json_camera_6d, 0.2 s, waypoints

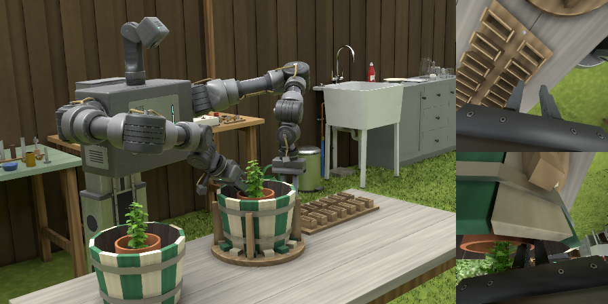R 54 124 1797, 63 58 52, -62 -3 79, 10. L 216 141 2022, 5 97 22, -91 -5 42, 30. Base. Camera 684, -4 -97 -22
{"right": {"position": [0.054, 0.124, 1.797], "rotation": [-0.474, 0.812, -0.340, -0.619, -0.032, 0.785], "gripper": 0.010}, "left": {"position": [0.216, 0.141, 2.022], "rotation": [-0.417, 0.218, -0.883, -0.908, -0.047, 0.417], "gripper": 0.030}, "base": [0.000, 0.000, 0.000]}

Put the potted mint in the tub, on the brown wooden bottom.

{"right": {"position": [0.055, 0.124, 1.797], "rotation": [-0.474, 0.812, -0.340, -0.619, -0.032, 0.785], "gripper": 0.025}, "left": {"position": [0.216, 0.141, 2.022], "rotation": [-0.416, 0.218, -0.883, -0.908, -0.047, 0.417], "gripper": 0.030}, "base": [0.000, 0.000, 0.000]}
